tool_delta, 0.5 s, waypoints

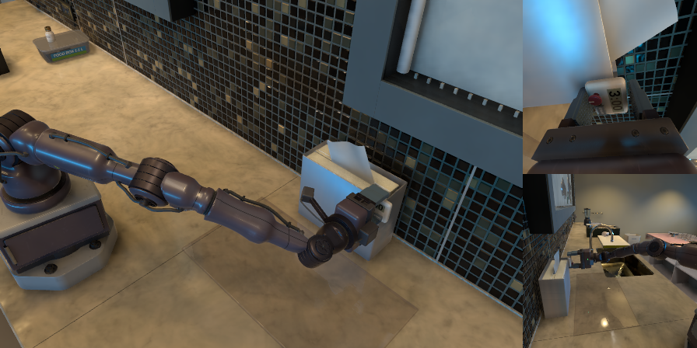R 225 597 616, 72 5 69, 4 -100 3, 57. Camera 772, 0 64 77, 100 0 0

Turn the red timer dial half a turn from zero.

R500499503511500499500
